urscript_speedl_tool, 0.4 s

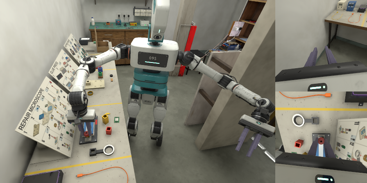R -252 684 494, 0 100 1, -100 1 -7, 26. L 534 607 363, -51 60 -62, -77 0 63, 35. Base. Camera 1596, 3 60 80, 100 -5 0

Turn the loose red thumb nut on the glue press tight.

speedl(in_tool([0.000, -0.002, 0.000, -0.01, 0.00, 2.06]), a=5) # right
rq_move(255) # right
speedl(in_tool([0.000, 0.000, 0.000, 0.00, 0.00, 0.00]), a=5) # left
rq_move(186) # left
set_base([0.000, 0.000, 0.000])
